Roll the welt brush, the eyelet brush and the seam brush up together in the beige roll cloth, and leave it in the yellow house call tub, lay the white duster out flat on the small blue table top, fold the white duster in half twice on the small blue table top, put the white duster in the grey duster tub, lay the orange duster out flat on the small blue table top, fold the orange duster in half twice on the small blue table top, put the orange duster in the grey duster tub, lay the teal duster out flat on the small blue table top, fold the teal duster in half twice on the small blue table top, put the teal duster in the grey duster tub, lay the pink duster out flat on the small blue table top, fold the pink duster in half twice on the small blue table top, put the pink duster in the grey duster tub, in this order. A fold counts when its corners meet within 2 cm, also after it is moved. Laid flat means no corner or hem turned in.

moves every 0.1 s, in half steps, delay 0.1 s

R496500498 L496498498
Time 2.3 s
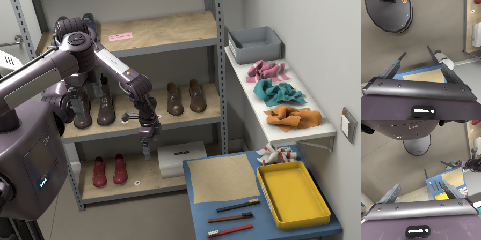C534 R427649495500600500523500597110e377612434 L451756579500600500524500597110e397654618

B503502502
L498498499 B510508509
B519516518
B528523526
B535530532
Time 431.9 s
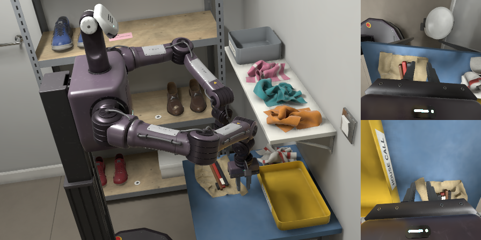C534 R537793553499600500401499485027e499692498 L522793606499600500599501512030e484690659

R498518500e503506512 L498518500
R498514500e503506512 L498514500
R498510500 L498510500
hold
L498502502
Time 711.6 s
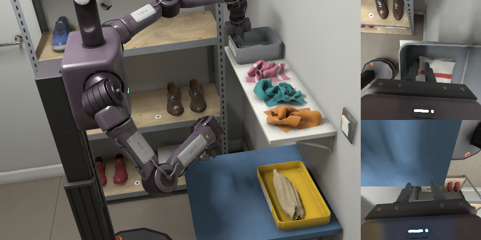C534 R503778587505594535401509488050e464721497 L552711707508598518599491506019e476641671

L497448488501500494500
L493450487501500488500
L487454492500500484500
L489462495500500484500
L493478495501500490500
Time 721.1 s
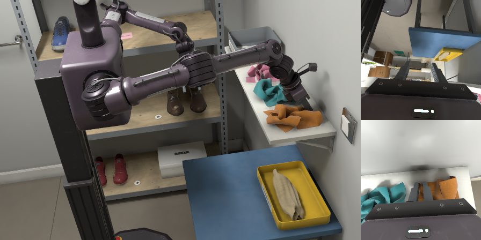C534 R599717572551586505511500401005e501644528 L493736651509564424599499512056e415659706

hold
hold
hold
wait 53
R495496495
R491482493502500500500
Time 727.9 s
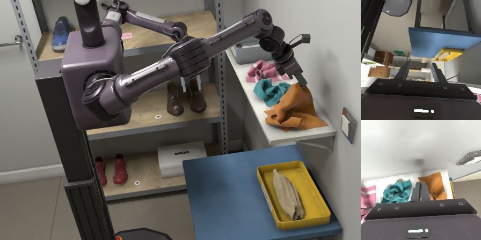C534 R589683567555583509505508400002e494625511 L494736651509564423599500512056e415659706

R448426480516510498500
R446432480518512498500e472474448
R446444482518512498500
R445454485518514498500
R447470488516514500500
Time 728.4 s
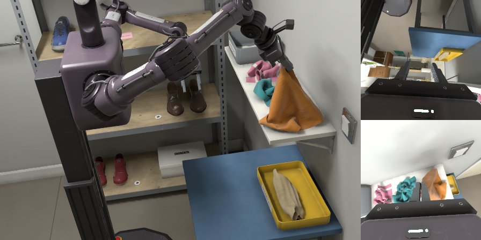C534 R575666562559579516495524403002e486619494 L493736651509564424599499512056e415659706

R451484490516514502500
R451494492517514506500
R451498492517514508500
R449502492519516512500e489504477
R446502494520518515500e484496480
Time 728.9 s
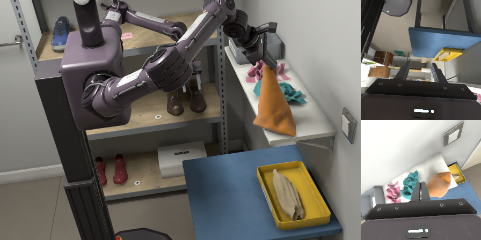C534 R561664561557580521479539410002e482620485 L493736651509564424599500512056e415659706

R446502496520518516500e482492482
R446504496520518520500e486496484
R446506496520518522500e486498484
R446506496518520522500e486496486
R448506494516520522500e487496488
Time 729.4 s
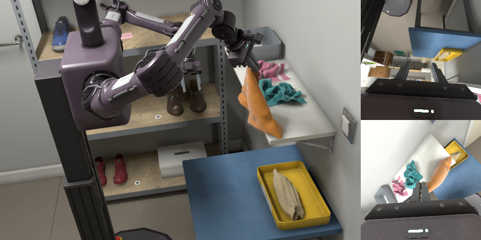C534 R547665560546585527455548424002e476619479 L493736651509564424599500512056e415659706

R450506494516520522500e487496490
R450506496514520522500e487490494
R450508496509520523500e486484498
R452512496505520523500e489484505 L498502498
R452518500503520523500e495488507 L498506496496500500500
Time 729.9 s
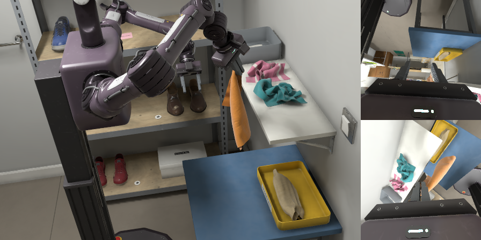C534 R534668560533590528432543441002e472616477 L493736651509564424599499512056e415659706

R449530506503522525500e497488510 L499512494492500499500
R448542512503524525500e505492513 L499520490488500499500
R448552516503524527500e516504514 L498526486484500498500e520510498
R449560520503524527500e524514515 L498530486480500498500e524516499
R451566522503524525500e530520516 L500534484478500497500e529518497
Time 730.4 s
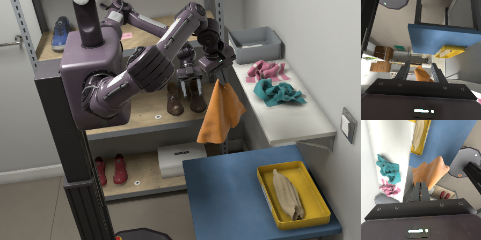C534 R520680564517595525412526459002e474615479 L493743649510553416599500512056e419661706

R451568524503524525500e532522516 L502534484478498497500
R451568524503524525500 L498538484476498497500
R453568525503524523500 L498536484476500497500
R459562523502522520500 L498534484478500497500
R465552520502518516500 L500528486482500498500
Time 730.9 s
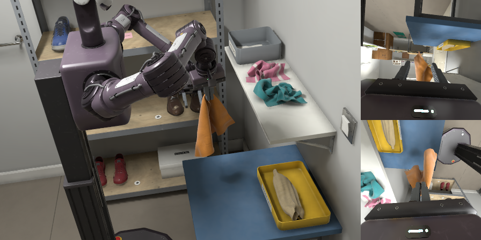C534 R508699572501597525402506481002e482623483 L494753645511533406599500511056e428667705

R474536515503512512500 L497520490488498499500
R483522508501508508500 L497512492492498497500
R492510501
hold
R498498498 L500498498500500500500
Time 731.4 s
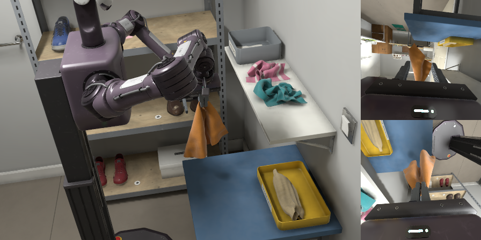C534 R504705574496597525401500488002e485626485 L494756644512526404599500512056e430672704

hold
hold
hold
hold
hold
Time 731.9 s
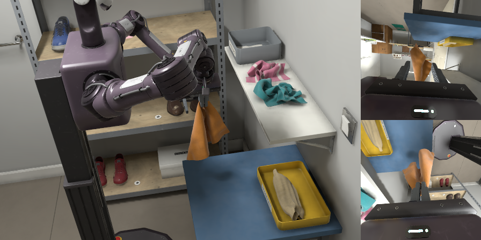C534 R504705574496597525401500488002e485626485 L494757644511526404599500512056e431672703

hold
hold
hold
hold
hold
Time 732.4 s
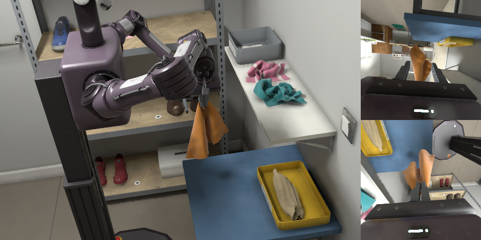C534 R504705574497597525401500488002e485626485 L494757644511526404599500512056e431672703

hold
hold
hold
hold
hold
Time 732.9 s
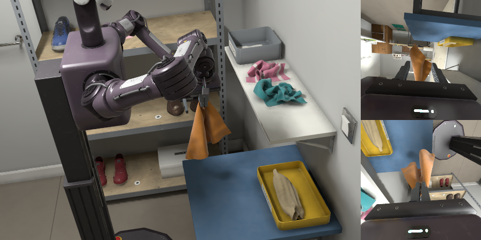C534 R504705574497597525401500488002e485626485 L494757644511526404599500512056e431672703

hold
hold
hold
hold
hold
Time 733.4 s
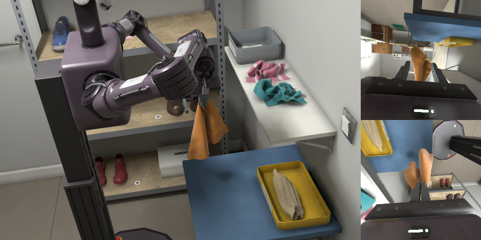C534 R504705574497597525401500488002e485626485 L494757644511526404599500512056e431672703

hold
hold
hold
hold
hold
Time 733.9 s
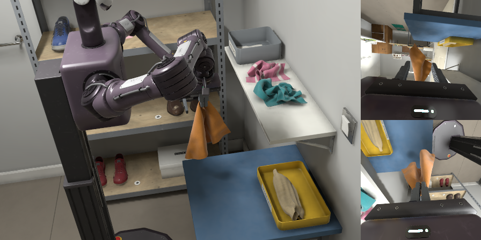C534 R504705574497597525401500488002e485626485 L494757644511526404599500512056e431672703

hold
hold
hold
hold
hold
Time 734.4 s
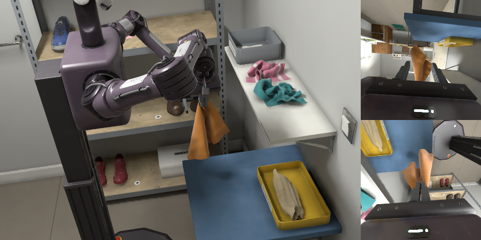C534 R504705574497597525401500488002e485626485 L494757644511526404599500512056e431672703

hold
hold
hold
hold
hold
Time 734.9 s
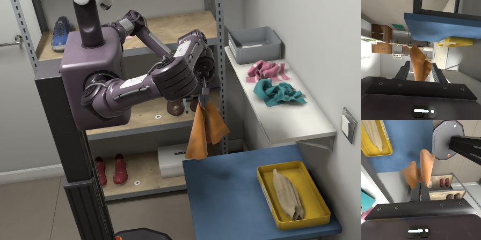C534 R504705574497597525401500488002e485626485 L494757644511526404599500512056e431672703

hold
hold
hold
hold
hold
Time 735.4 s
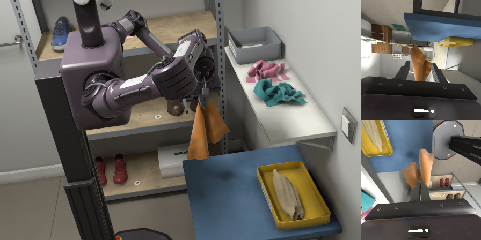C534 R504705574497597525401500488002e485626485 L494757644511526404599500512056e431672703

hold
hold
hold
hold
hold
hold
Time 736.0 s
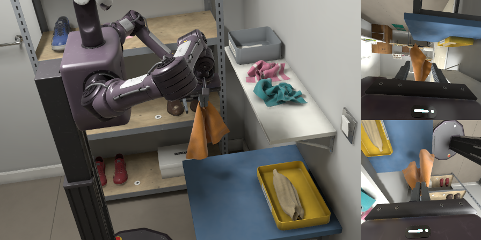C534 R504705574497597525401500488002e485626485 L494757644511526404599500512056e431672703

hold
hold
R498498498502498500500 L498496496
R498498498502494500500 L499494492
R498498498500488500500 L502492486
R498500498500482500500 L504488482502500500500
